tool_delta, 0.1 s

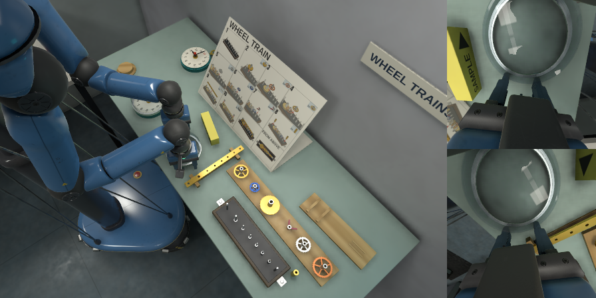R -140 933 432, 0 100 -1, 98 0 21, 50. L -172 934 576, 0 100 1, -98 0 -22, 50. Base. Camera 955, -1 88 47, 100 1 0

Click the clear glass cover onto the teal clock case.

R503500489500501500499 L502500489500501500499 B500500500
